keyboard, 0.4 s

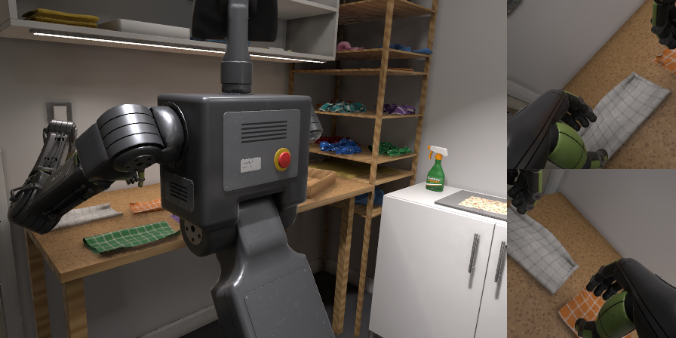R -400 332 1225, 0 100 0, -80 0 60, 42, tips 15 18 124, 21 75 125, 4 75 125, -13 76 122, -28 77 109. L -557 332 1103, 0 100 0, 47 0 -88, 42, tips 15 -19 125, 21 -75 125, 4 -75 125, -13 -76 121, -28 -77 109. Base. Camera 453, 1 22 98, 100 -3 0

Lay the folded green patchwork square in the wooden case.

R> d3 w2 x1 L> d3 r1 w2 x1 B -1 0 0.0
